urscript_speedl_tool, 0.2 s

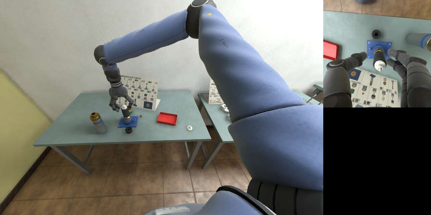R -268 503 567, 0 100 0, -100 0 -5, 55, tips 0 -39 177, 15 38 178, -15 38 178. Base. Head -16 41. Camera 707, 0 66 75, 100 0 0

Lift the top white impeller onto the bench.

speedl(in_tool([-0.128, 0.025, -0.133, 0.01, 0.00, 0.02]), a=5)
rq_move(162)
set_thumb([0.000, 0.000, 0.000])
set_index([0.000, 0.000, 0.000])
set_middle([0.000, 0.000, 0.000])
set_base([0.000, 0.000, 0.00])
set_head([0.00, 0.00])
